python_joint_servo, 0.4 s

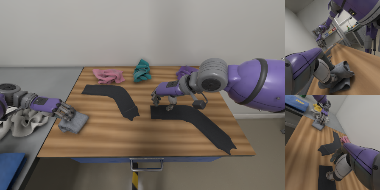R joints 99 56 -86 122 72 -49 8, 436 -83 914, 1 1 -100, 49 87 1, 35, tips 15 22 125, 21 71 125, 4 71 125, -13 72 121. L joints 70 65 -63 64 142 -87 -113, 416 335 844, -4 -44 -90, 7 90 -44, 5, tips 13 -28 125, 21 -48 125, 6 -49 126, -13 -48 122. Torso joints 426. Base. Head 0 50. Camera 165 0 1303, 64 0 -77, 0 -100 0
right.servo_j([1.735, 0.977, -1.503, 2.137, 1.250, -0.859, 0.138])
right.gripper.move(0.035)
right.move_thumb(0.015, 0.022, 0.125)
right.move_index(0.021, 0.071, 0.125)
right.move_middle(0.004, 0.071, 0.125)
right.move_ring(-0.013, 0.072, 0.121)
left.servo_j([1.225, 1.136, -1.097, 1.111, 2.485, -1.526, -1.977])
left.gripper.move(0.005)
left.move_thumb(0.013, -0.028, 0.125)
left.move_index(0.021, -0.048, 0.125)
left.move_middle(0.006, -0.049, 0.126)
left.move_ring(-0.013, -0.048, 0.122)
torso.move(0.426)
base.move(0.000, 0.000, 0.000)
head.move(-0.001, 0.871)

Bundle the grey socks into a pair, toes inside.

right.servo_j([1.736, 0.976, -1.503, 2.137, 1.251, -0.859, 0.138])
left.servo_j([1.232, 1.124, -1.101, 1.086, 2.461, -1.528, -1.982])
left.gripper.move(0.000)
left.move_thumb(0.018, -0.061, 0.113)
left.move_index(0.019, -0.030, 0.117)
left.move_middle(0.005, -0.039, 0.121)
head.move(-0.002, 0.868)
